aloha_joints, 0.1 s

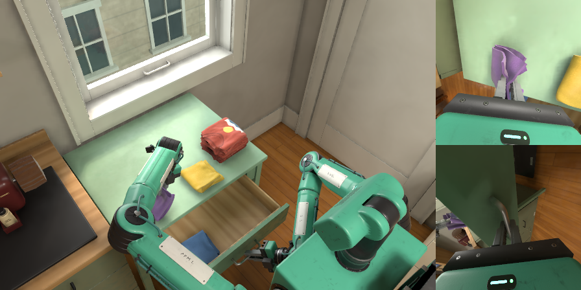R joints 60 21 -125 134 -21 -91 27, 345 9 672, 74 43 -52, -57 -1 -82, 10. L joints 105 19 -116 75 -81 86 50, 691 154 840, 1 28 -96, -5 -96 -28, 11. Torso joints 489. Base. Camera -13 468 1912, 52 -43 -74, -64 -77 1
[1.831, 0.326, -2.026, 1.316, -1.411, 1.502, 0.870, 0.10, 1.054, 0.370, -2.190, 2.340, -0.358, -1.590, 0.464, 0.09, 0.489, 0.000, 0.000, 0.000]

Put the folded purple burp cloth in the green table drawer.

[1.861, 0.339, -2.018, 1.326, -1.398, 1.535, 0.868, 0.06, 1.053, 0.370, -2.190, 2.341, -0.360, -1.591, 0.465, 0.00, 0.489, 0.000, 0.000, 0.000]
